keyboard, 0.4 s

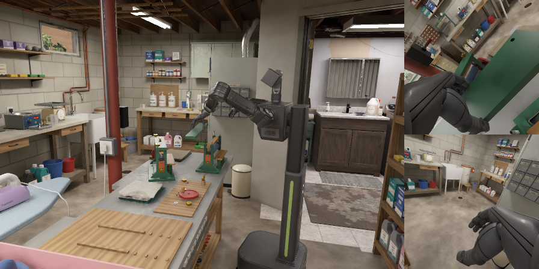R 265 357 2543, -46 88 -10, -33 -7 94, 47, tips 13 10 105, 18 69 106, 4 69 106, -11 69 102, -23 71 92. L -20 358 1914, 0 100 -7, 96 -2 -29, 62, tips 14 -3 105, 19 -77 106, 4 -77 106, -10 -77 103, -23 -72 93. Base. Camera 667, 0 20 98, 100 -2 0

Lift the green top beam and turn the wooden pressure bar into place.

L> d52 f1 w69 k3 q1 x15
